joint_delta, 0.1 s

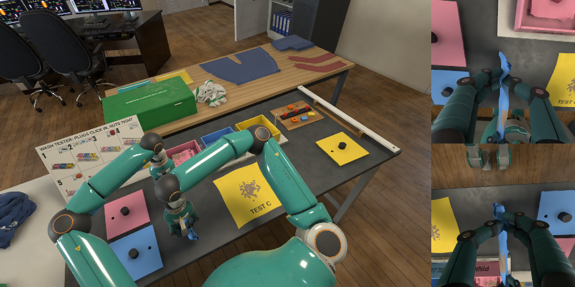R joints 145 33 -75 105 118 -88 14, 335 84 144, -1 0 -100, 0 100 0, 0, tips 0 -6 143, 12 7 145, -12 7 145. L joints 137 56 -82 90 -69 95 -24, 526 85 143, 0 0 -100, 1 -100 0, 0, tips 0 6 143, 12 -8 145, -12 -8 146. Torso joints 336. Base. Camera -13 68 850, 66 -24 -71, -42 -90 -9

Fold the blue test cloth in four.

Rt500506498i500495498m500495498 Lt500494498i500505498m500506498 B500500500
